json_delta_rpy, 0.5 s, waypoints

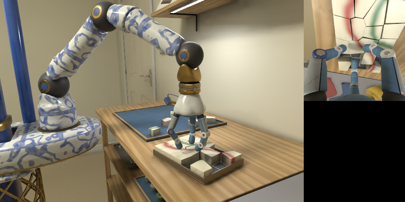R 399 -421 63, -1 0 -100, 96 -27 -1, 43, tips 0 -30 146, 26 15 146, -25 15 146. Base. Camera 64 -911 310, 40 89 -19, 91 -42 -4

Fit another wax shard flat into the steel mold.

{"arm": {"position": {"x": 26.0, "y": 34.7, "z": 7.4}, "rotation": {"roll": 0.1, "pitch": 0.0, "yaw": -8.1}, "thumb": {"thumb_x": 0.0, "thumb_y": -1.1, "thumb_z": 0.0}, "index": {"index_x": -0.3, "index_y": -0.3, "index_z": 0.0}, "middle": {"middle_x": -1.1, "middle_y": 1.0, "middle_z": 0.0}}, "base": {"forward": 0.0, "left": 0.2, "turn_left": 0.0}}
